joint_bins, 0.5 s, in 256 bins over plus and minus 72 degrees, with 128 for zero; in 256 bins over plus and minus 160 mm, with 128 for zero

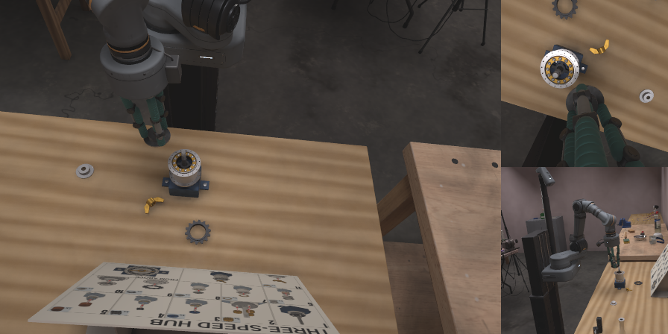R joints -47 71 5 117 -12 68 -110, 434 27 188, 5 9 -99, 89 -45 0, 33. Torso joints 774. Base. Camera 868 162 795, -52 9 -85, -3 99 12

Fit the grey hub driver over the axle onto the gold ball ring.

118 112 136 121 116 128 134 60 128 128 128 128
